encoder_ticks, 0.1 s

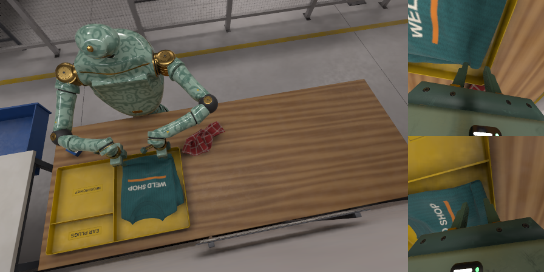R joints 71 21 -67 101 114 -132 27, 467 -71 90, 1 1 -100, -100 -4 -1, 35. L joints 93 39 -95 110 113 -100 14, 457 154 90, 0 -1 -100, -100 -4 0, 35. Torso joints 289. Base. Camera 873 339 1137, -42 4 -91, 14 99 -3
2857,2290,1281,3194,3341,548,2355,35,3103,2494,970,3296,3332,911,2209,35,289,0,0,2048

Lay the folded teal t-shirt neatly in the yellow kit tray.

2857,2288,1282,3190,3340,548,2353,35,3101,2494,971,3294,3332,912,2205,35,289,7,4,2053
